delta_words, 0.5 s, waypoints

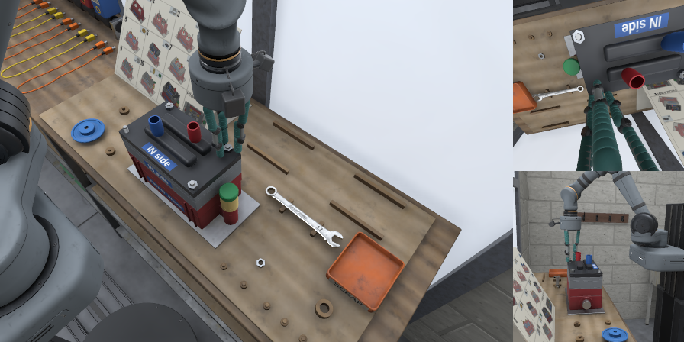R -46 516 439, 1 100 0, -98 1 18, 27. Base. Camera 1560, 2 81 59, 100 -2 0

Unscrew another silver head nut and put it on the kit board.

R right 1 down 3 cw 29 close 15 B500500500
